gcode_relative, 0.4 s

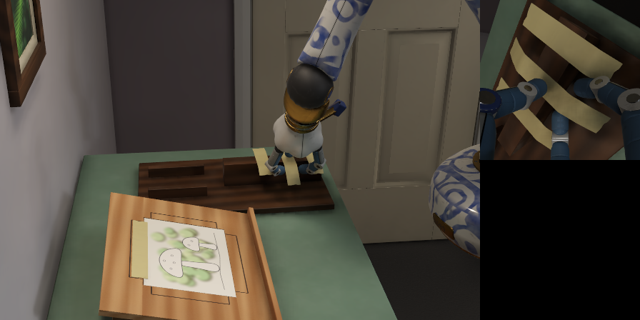R 386 -238 865, -12 -56 -82, 17 80 -57, 31, tips 0 -23 147, 21 12 146, -20 12 147. Camera 864 929 1472, -28 -86 -43, -95 31 -1

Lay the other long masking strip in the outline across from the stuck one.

G91 G1 X0.4 Y1.0 Z0.8 A0.0 B0.0 C0.0 S24.9
M100 (thumb) 0.0 0.0 0.2
M100 (index) -0.6 -0.7 0.4
M100 (middle) 0.6 -1.0 1.1
